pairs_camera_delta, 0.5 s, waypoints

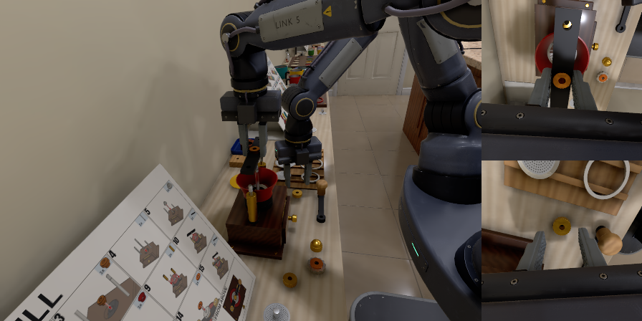R 156 56 743, 9 86 50, 99 -13 4, 42. L 29 -22 571, 9 86 50, 97 5 -25, 26. Base. Camera 1285, -9 -86 -50

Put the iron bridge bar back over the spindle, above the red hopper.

R: position x=+0 y=+0 z=+0 | L: position x=+1 y=+8 z=+4 grip=-11 | base forward=+0 left=+0 turn_left=+0.0
